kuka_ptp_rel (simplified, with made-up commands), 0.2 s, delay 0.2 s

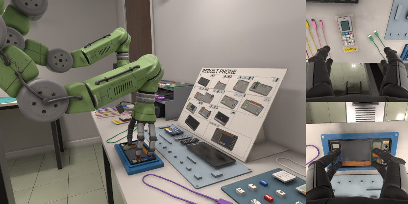R joints -15 -14 35 85 115 158 37, 373 -102 34, -20 0 -98, 0 100 0, 79, tips 18 -47 147, 18 47 147, -18 47 146, -18 -49 146. L joints 15 -31 86 60 65 -154 140, 430 290 173, 0 0 -100, 0 -100 0, 126, tips 18 74 147, 18 -74 147, -18 -74 147, -18 74 147. Torso joints 734. Base. Camera 207 -693 303, 34 92 -19, 93 -36 -5

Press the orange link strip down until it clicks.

R: PTP_REL {A1 -0.01, A2 -0.53, A3 1.21, A4 -0.38, A5 -0.82, A6 0.92, A7 -0.80}
R: GRIP(78.3)
R: SET_middle({middle_x 0.0, middle_y 0.6, middle_z 1.2})
R: SET_ring({ring_x 0.0, ring_y 0.9, ring_z 0.0})
